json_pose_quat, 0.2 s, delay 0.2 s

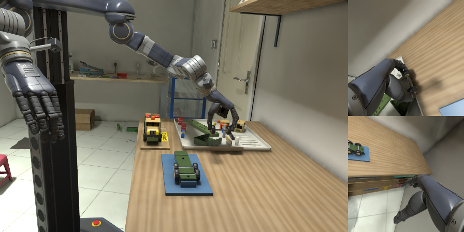R 401 -287 202, 0 0 -100, 100 0 0, 96, tips 15 -12 123, 21 106 124, 4 106 125, -13 107 122, -28 104 102. L 541 288 110, 0 0 -100, -73 -68 0, 66, tips 15 -6 124, 23 -86 125, 6 -86 125, -10 -42 56, -22 -41 51. Base. Camera 928 -538 387, -57 78 -27, 80 60 6
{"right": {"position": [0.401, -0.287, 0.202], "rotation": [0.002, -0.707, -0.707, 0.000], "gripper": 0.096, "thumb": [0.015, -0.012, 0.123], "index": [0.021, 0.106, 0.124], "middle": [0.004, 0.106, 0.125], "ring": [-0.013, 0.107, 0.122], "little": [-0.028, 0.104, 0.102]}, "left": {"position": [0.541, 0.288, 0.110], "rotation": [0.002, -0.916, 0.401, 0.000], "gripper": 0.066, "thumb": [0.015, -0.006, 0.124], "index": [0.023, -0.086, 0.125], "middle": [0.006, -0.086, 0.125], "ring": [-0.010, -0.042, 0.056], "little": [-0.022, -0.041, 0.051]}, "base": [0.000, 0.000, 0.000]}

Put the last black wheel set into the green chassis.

{"right": {"position": [0.401, -0.288, 0.202]}, "left": {"position": [0.512, 0.177, 0.106], "rotation": [0.000, -0.916, 0.402, 0.001], "gripper": 0.051, "thumb": [0.016, -0.028, 0.123], "index": [0.023, -0.076, 0.125], "middle": [0.006, -0.074, 0.123], "ring": [-0.010, -0.043, 0.056], "little": [-0.021, -0.041, 0.052]}}
